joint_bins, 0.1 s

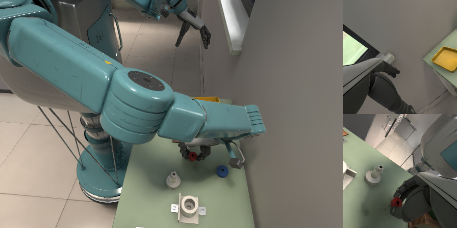R joints 87 33 -114 63 123 -89 -140, 442 -268 844, -1 0 -100, -96 29 1, 19, tips 15 30 124, 24 63 125, 6 64 125. L joints 43 35 -42 136 27 -109 57, 422 164 985, 0 0 -100, -100 0 0, 96, tips 15 12 123, 21 -106 124, 4 -106 125. Torso joints 327. Base. Camera 386 -591 1387, -3 67 -74, 100 7 2

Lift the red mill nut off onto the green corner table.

124 125 129 122 127 129 125 10 128 127 129 128 128 128 128 128 128 128 128 128 128 128 128 128 255 128 128 128 128 128 128 128 128 128 128 128 128 128
